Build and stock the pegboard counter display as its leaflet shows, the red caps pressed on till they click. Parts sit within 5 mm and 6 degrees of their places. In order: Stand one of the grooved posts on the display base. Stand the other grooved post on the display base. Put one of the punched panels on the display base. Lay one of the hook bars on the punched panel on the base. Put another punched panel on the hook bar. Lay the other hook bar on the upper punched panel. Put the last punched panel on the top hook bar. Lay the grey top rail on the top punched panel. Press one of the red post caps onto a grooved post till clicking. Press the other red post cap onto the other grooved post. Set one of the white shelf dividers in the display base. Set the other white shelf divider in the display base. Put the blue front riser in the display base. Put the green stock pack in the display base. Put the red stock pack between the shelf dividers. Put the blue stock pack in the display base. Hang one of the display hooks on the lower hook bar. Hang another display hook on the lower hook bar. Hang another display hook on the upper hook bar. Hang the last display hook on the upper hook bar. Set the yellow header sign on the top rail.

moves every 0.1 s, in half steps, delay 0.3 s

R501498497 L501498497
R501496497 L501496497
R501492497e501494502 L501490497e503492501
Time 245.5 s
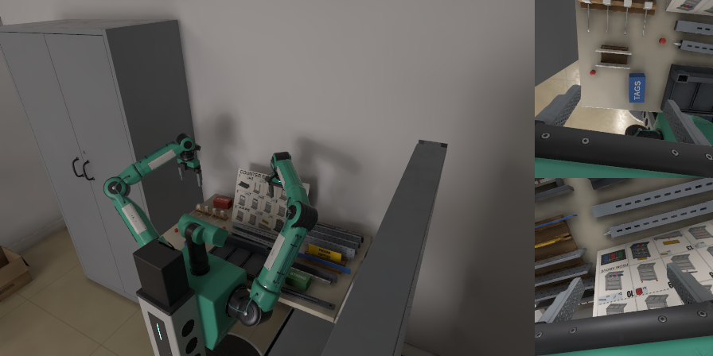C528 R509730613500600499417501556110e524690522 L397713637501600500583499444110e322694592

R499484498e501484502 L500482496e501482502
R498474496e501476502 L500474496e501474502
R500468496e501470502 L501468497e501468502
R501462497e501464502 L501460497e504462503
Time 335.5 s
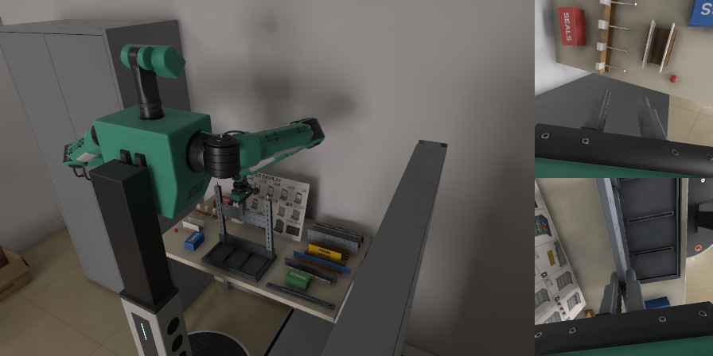C528 R462733589499600500451499413008e533624562 L377731649519593531454536419036e280657606

R498566496e487556491
R499554498e494562478
R501542497
R501530497
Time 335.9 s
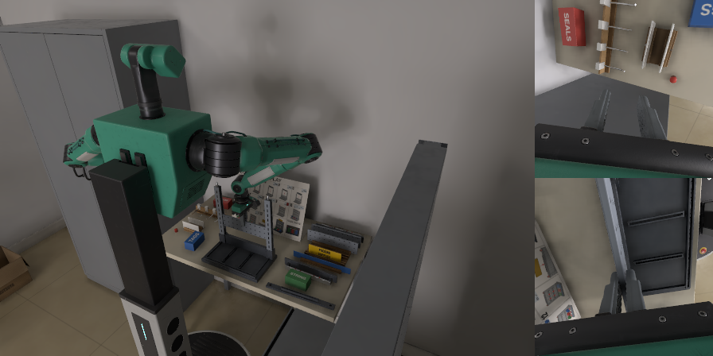C528 R462749589499600500451499413008e531638560 L377731649519593531454536419036e280657606

R501518497
R499506498
hold
hold
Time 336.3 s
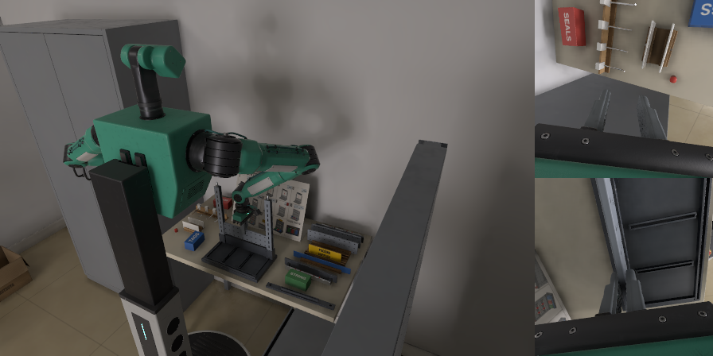C528 R462759589499600500451500413008e530648557 L377731649519593531454536419036e280657606

R501498497
hold
hold
hold
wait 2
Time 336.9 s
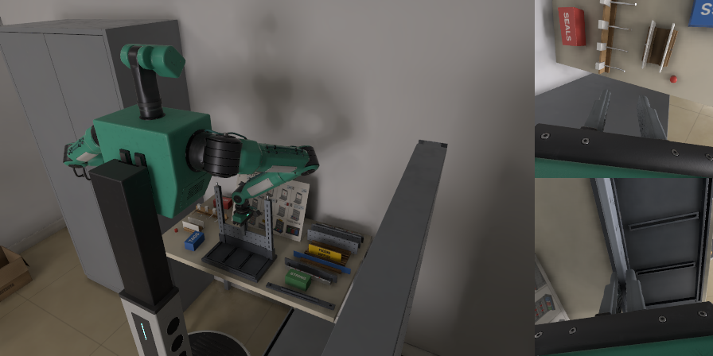C528 R462760589500600500451500413008e529649557 L377731649519593531454536419036e280657606

hold
hold
R501498497500500500513
hold
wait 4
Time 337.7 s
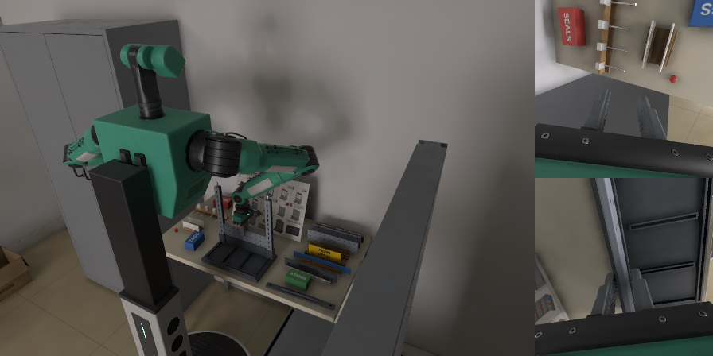C528 R462760589500600500451500413021e529649557 L377731649519593531454536419036e280657606

hold
R499490498
R499476498
R499460498
R500448496
R497434495
R494418492e516448506
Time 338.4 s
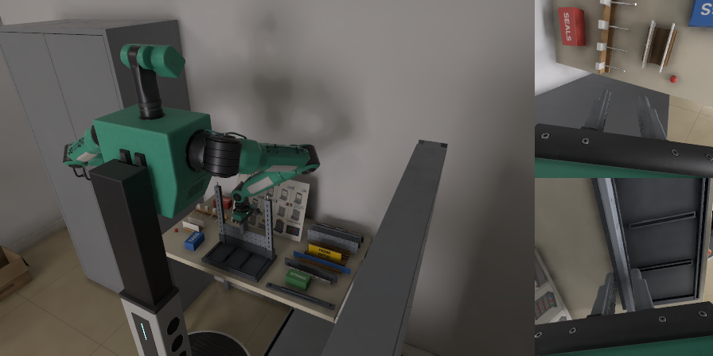C528 R462757589500600500451500413021e530647557 L377731649519593531454536419036e280657606

R491408486497500499500
R489402481496500495500
R486400476495502494500
R486400471495502494500e503440512
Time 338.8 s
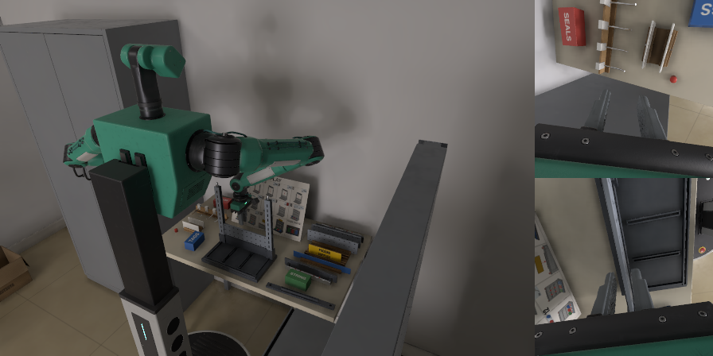C528 R461741588500600500451500413021e534639557 L377731649519593531454536419036e280657606

R493402466492502493500e503438510
R499404461492500493500e506434504
R515410453494500492500
R532416447494502492500
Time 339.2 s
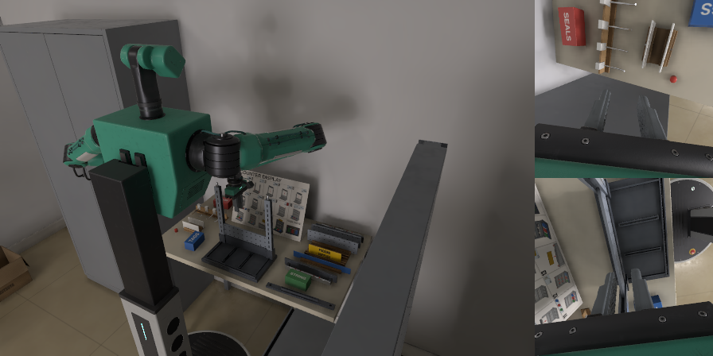C528 R458719583504600496450499413021e536626559 L377731649519593531454536419036e280657606

R553434444494502492500
R572454446495502494500
R586474448
R592492451e555476398
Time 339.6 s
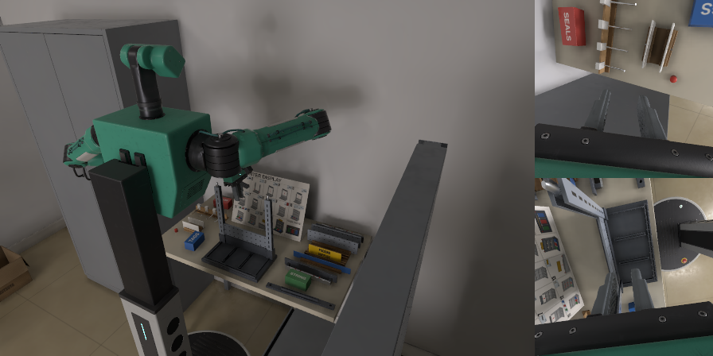C528 R463700574510599491449498414021e539612556 L377731649519593531454536419036e280657606

R594508455e550490392
R594518459e544502388
R592530465e537510391
R588540471503502501500e529532389
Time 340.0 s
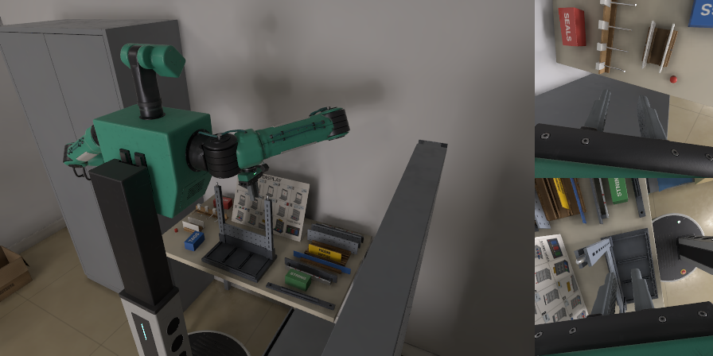C528 R482696563512599490449497414021e551605537 L377730649519593531454536419036e280657606

R586550472e523540391
R581558474504500503500e513546398 Le502506499
R575564480504500505500e505546413
R572570483504500505500e501530437
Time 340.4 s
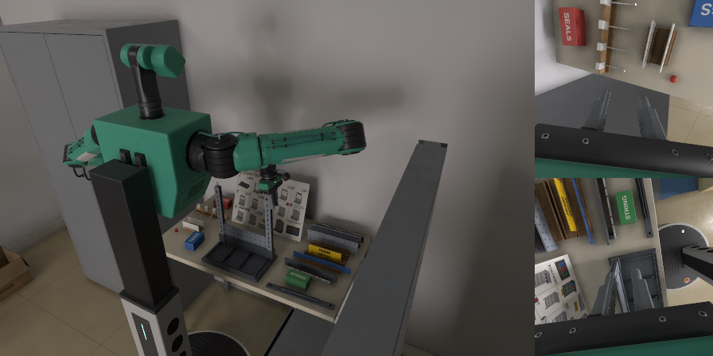C528 R501704556511599490448497415021e560608511 L377731649519593531454536419036e280657606

R565576489506498504500
R558580492506500504500e497532470
R551584491504500505500e496540478
R549586492504500505500
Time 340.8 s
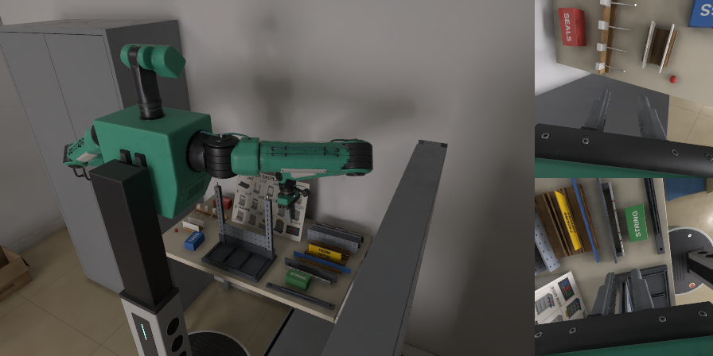C528 R518719552507599493448498414021e562617492 L377730649519593531454536419036e280658606

R546588494506500504500
R539590497506500504500
R530590499504500505500
R524586499504500505500
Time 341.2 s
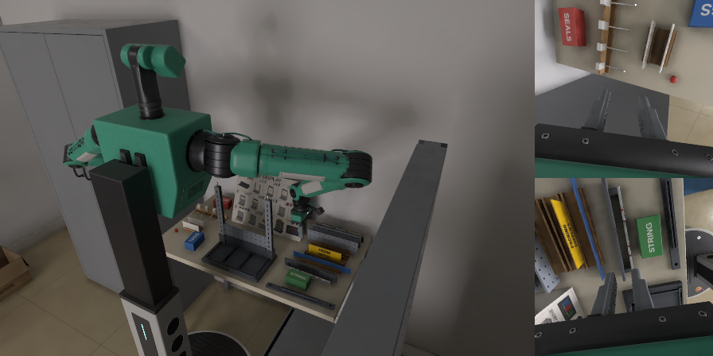C528 R530738551504600496449499414021e561624487 L377731649519593531454536419036e280657606

R516568501e494530534
R508546498
R502524499
R499508498
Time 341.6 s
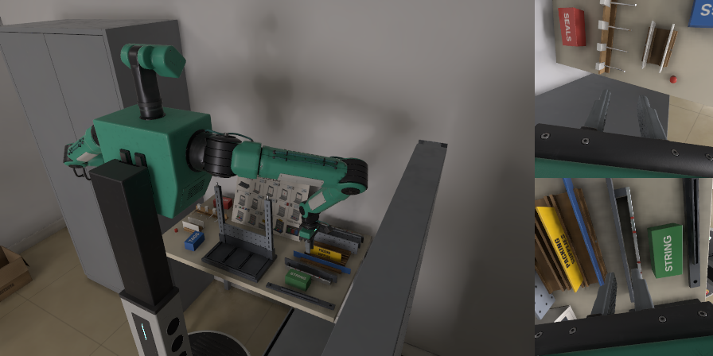C528 R536758550500600499449499414021e560632492 L377731649519593531454536419036e280657606

hold
hold
R499500498
R499514498
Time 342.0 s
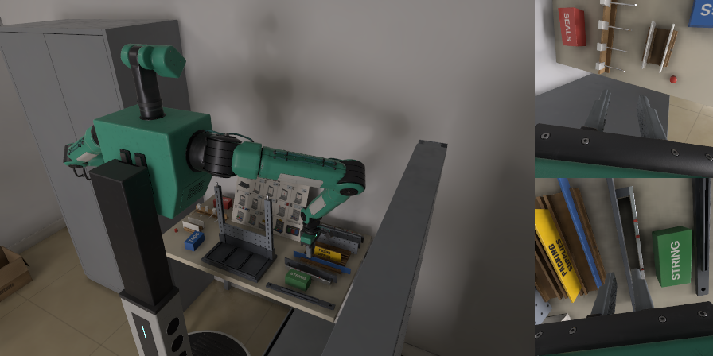C528 R537763550500600499449500414021e559636496 L377731649519593531454536419036e280657606

R496530497501498502500
R496542497
R496548497
R496548497
R499542498
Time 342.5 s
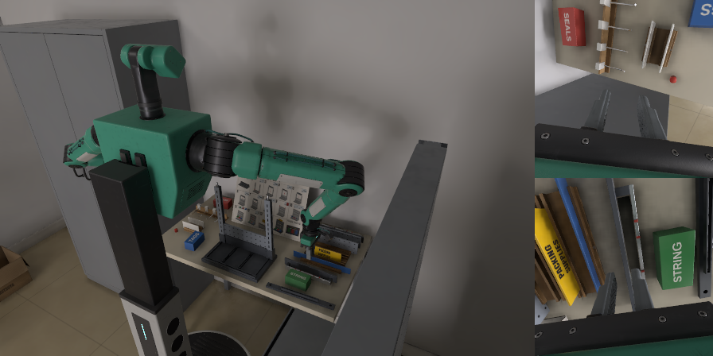C528 R537766550500600500449499414021e558638497 L377731649519593531454536419036e280658606

R499536498
R498532496500500500497
R499526498
R499522498
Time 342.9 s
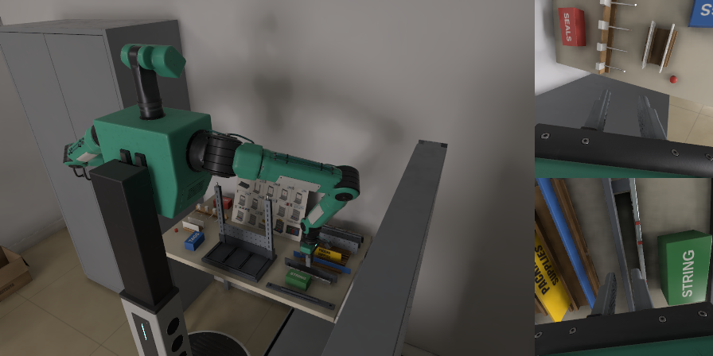C528 R536775550499600500450499414021e556644501 L377731649519593531454536419036e280658606

R499512498
hold
R499498498
R499498498500500500483
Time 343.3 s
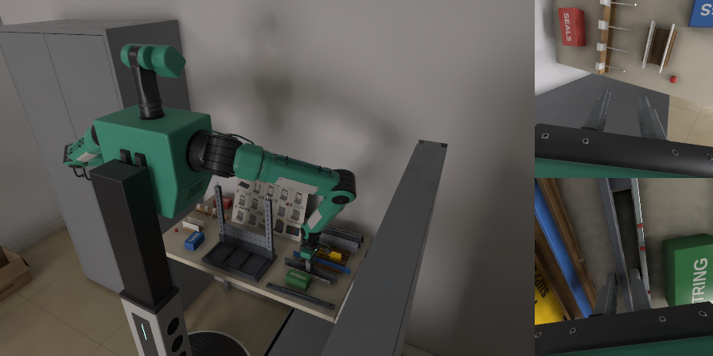C528 R536783550499600500450499414018e554649504 L377731649519593531454536419036e280657606

hold
hold
hold
R499496498
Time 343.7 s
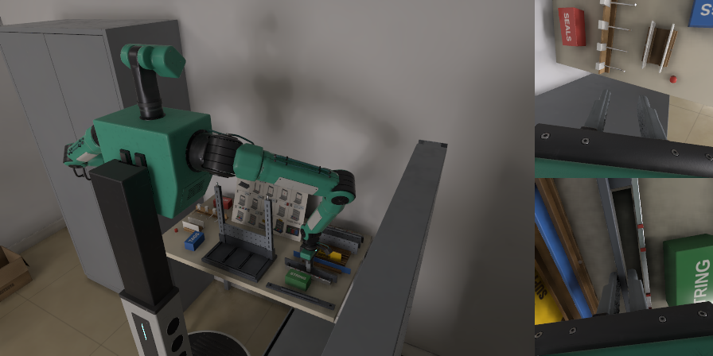C528 R536783550499600500450499414008e554649504 L377731649519593531454536419036e280657606

R499486498e504488503
R499474498e508480498
R499468498
R499468498
R498478501
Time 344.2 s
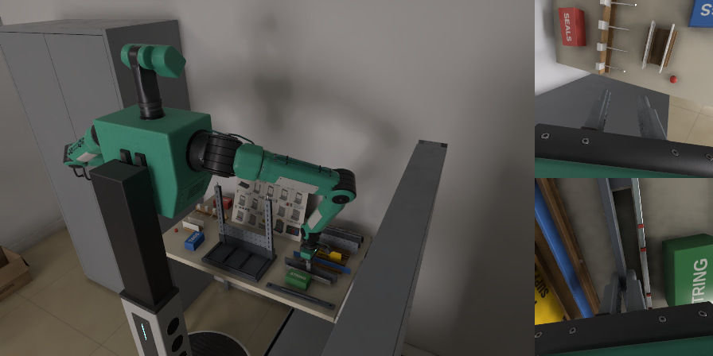C528 R536782550499600500450499414008e554648504 L377730649519593531454536419036e280657606

hold
hold
hold
hold
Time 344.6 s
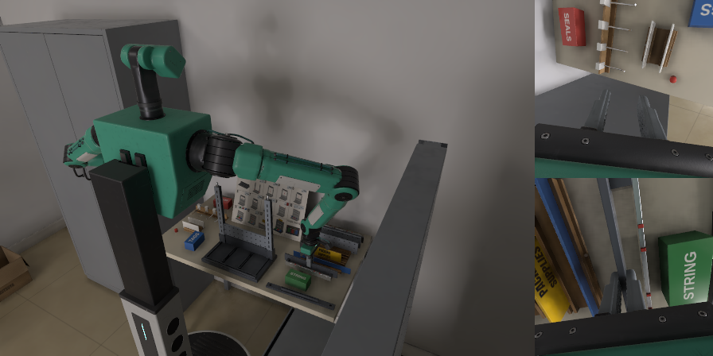C528 R536777550499600500450499414008e556644502 L377731649519593531454536419036e280658606

R495488509
R492476521
R490460540501498502500
R487448557500498504500
R484438568498496505500
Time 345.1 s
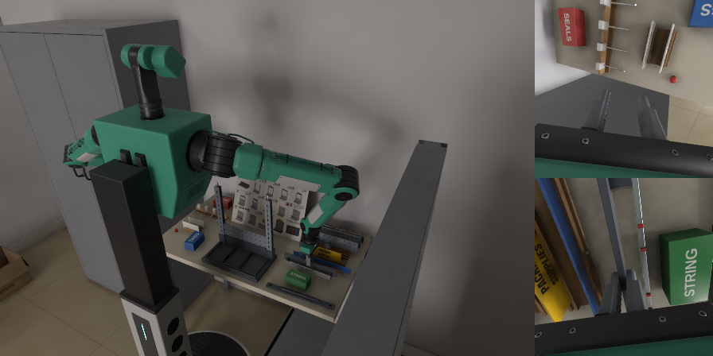C528 R536775552499600500450499414008e556644502 L377731649519593531454536419036e280658606

R485432570500496504500
R483426566506500504500e506464522
R480422561510502502500
R480424556511504499500
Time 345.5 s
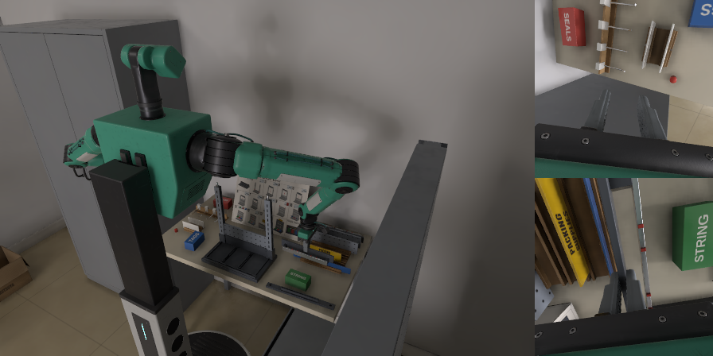C528 R533764565496600499452497413008e557640506 L377731649519593531454536419036e280658606

R481434549511504499500
R485450538508502498500
R492468524504502500500
R494484512
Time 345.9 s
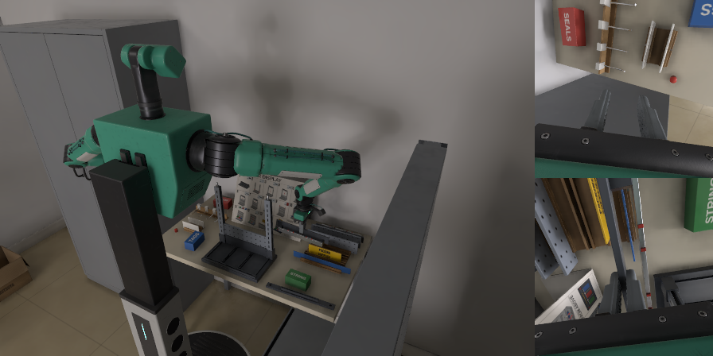C528 R530750577496600505450502413008e558633509 L377731649519593531454536419036e280657606

hold
R499498498
hold
R499500498
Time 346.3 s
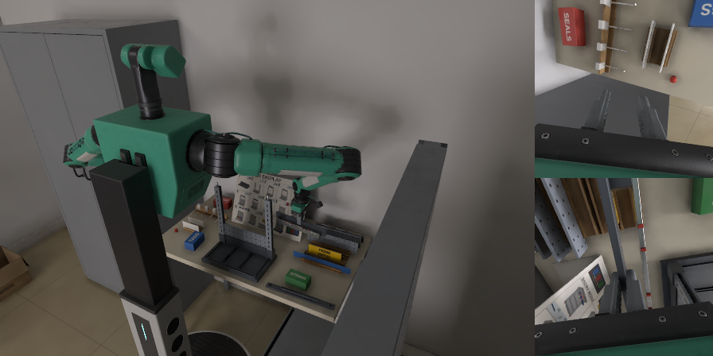C528 R528742583496599509449506414008e559630510 L377731649519593531454536419036e280657606

R499508498e500508504 L499508498e502510504
R499524498e500524504 L499526498e502528504
R499538498e500540504 L499540498e503542501
R499544498e498544505 L499544498e502546499
R499542498e499542503 L499542498e503544501
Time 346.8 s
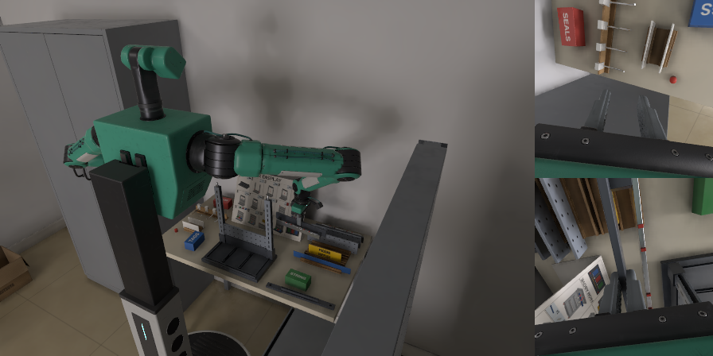C528 R528744583496599509449506414008e558631510 L377731649519593531454536419036e280658606

R498532496e500538500 L499532498e501540502
R498516496e500524500 L499516498e501526502
R499502498
hold
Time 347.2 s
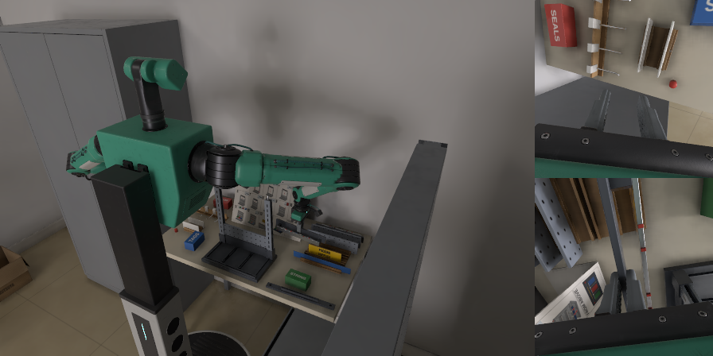C528 R528754583496599509449506414008e558640511 L377742649519593531454536419036e280667606

hold
R499498498 L499500498
hold
R497486499
R494470501
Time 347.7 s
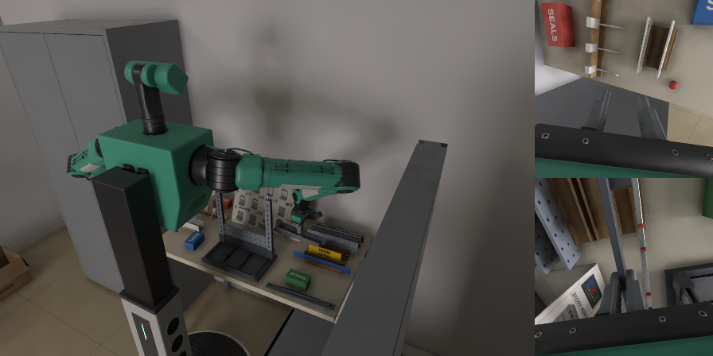C528 R528755583496599509449506414008e559643510 L377743649519593531454536419036e280670606

R482450509499498498500
R468432517
R452424525
R440424531e496472538
